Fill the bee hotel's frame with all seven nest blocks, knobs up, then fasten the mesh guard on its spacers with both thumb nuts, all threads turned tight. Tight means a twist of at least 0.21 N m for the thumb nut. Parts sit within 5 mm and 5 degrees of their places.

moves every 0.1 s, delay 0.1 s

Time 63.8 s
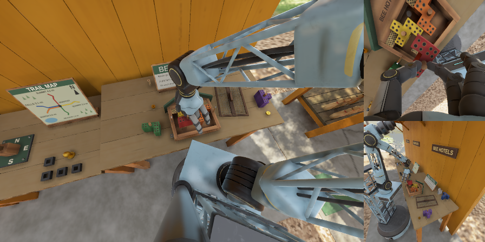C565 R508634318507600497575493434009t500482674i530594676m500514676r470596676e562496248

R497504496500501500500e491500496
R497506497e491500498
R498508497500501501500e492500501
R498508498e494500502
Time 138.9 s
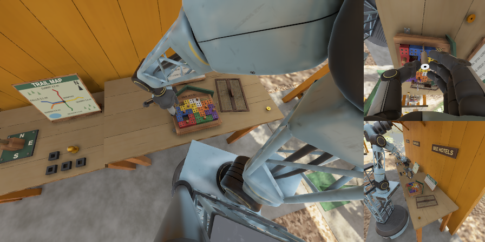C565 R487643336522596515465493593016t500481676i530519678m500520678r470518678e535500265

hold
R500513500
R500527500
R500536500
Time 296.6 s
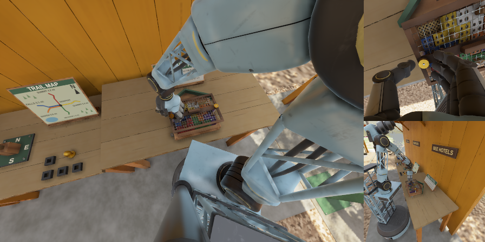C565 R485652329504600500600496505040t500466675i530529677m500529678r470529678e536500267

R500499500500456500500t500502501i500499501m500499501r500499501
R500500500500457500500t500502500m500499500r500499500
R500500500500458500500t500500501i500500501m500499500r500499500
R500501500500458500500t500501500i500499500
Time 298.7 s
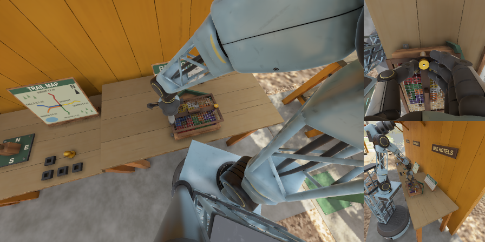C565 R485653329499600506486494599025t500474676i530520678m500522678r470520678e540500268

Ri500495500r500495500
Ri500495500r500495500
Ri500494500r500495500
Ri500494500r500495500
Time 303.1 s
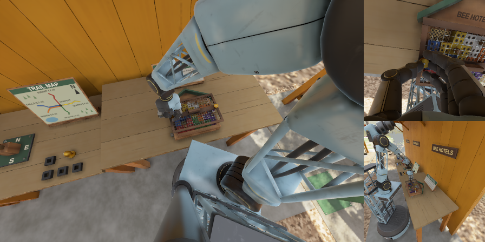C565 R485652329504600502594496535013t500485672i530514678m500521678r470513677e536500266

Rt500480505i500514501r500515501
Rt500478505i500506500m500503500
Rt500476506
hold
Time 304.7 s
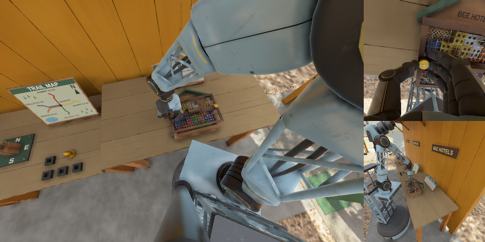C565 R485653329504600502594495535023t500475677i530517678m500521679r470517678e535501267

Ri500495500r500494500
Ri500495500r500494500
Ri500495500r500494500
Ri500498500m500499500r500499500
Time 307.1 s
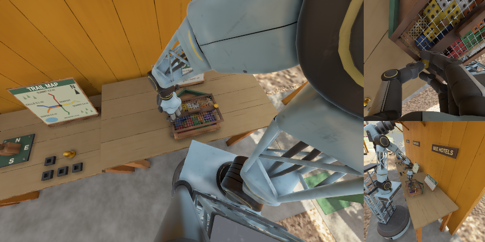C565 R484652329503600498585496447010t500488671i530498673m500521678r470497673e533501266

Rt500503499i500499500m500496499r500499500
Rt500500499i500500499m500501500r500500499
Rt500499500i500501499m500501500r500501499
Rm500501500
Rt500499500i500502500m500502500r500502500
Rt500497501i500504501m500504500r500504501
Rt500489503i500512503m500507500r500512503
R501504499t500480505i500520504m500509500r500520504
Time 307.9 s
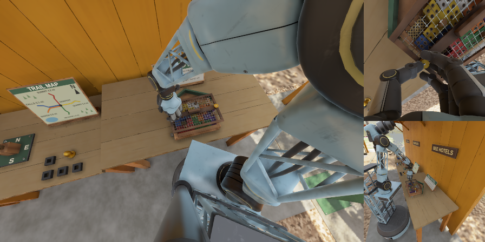C565 R484652329503600498585496447014t500486670i530499673m500524679r470499672e533501266

Rt500473506i500524504m500508500r500524504
Rt500470506i500520503m500504500r500520503
Rt500472505m500500499r500513502
R500499500t500495501i500506501r500507501
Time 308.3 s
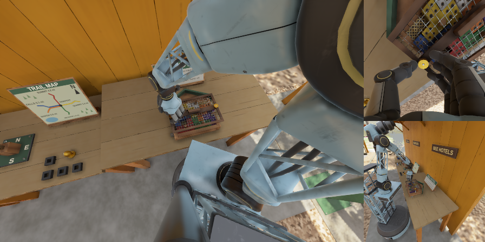C565 R485653328504600497585495447048t500462676i530525677m500532679r470524677e532501267

R501488500t500506500m500498500
R500478500t500503499i500510500m500506500r500509500
R500467500t500497499i500512500m500510500r500512500
R500461500t500491500i500514500m500513500r500514500
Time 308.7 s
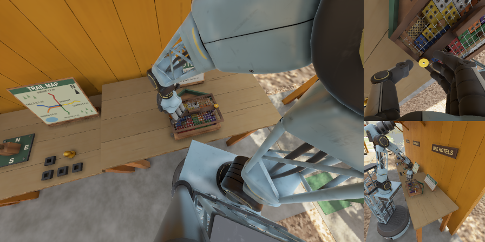C565 R485649328504600497585495447048t500460676i530530678m500532678r470530678e535500265

R500456501t500492500i500511500m500510500r500511500
R500456500t500495500
R500463500t500498500
R500473500
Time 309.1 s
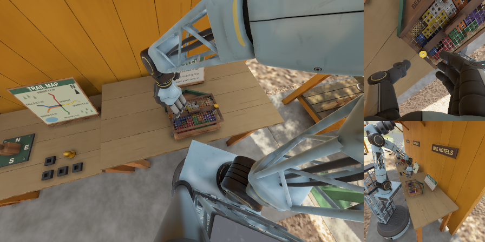C565 R485631328504600498585496447069t500453676i530544678m500544678r470544678e546498257

R500485500
R500495500
hold
hold
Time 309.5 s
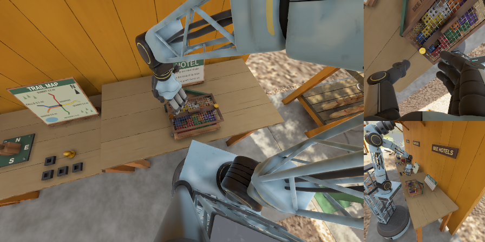C565 R485623328504600497585495447070t500452676i530545678m500545678r470545678e549497255

hold
hold
hold
hold
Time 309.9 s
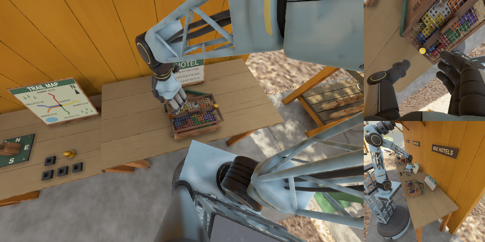C565 R485623328504600497585495447070t500452676i530545678m500545678r470545678e549497255

hold
hold
hold
hold
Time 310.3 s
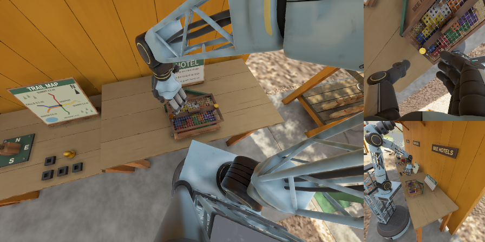C565 R485623328504600497585495447070t500452676i530545678m500545678r470545678e549497255

done
